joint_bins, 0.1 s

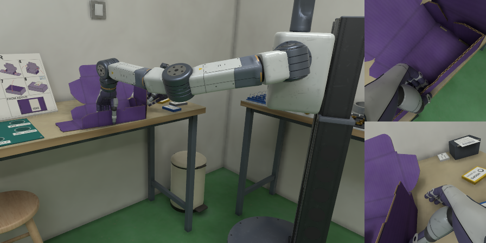R joints 63 18 -76 91 9 -80 144, 680 4 871, 60 51 -62, 61 -79 -6, 94, tips 15 -8 124, 21 100 126, 4 100 126, -13 100 122, -28 100 105. L joints 75 19 -61 40 70 -79 -26, 712 209 835, -25 23 -94, -70 63 34, 0, tips 16 -40 122, 21 -54 121, 5 -54 121, -13 -59 120, -28 -59 109. Torso joints 612. Camera 89 1115 1186, 32 -90 -31, -94 -34 3

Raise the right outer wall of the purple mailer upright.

129 130 129 124 132 140 121 241 128 128 128 128 128 128 128 128 128 128 128 128 128 128 128 128 128 128 128 128 128 128 0 128 128 128 128 128 128 128 128 128 128 128 128 128 128 128 128
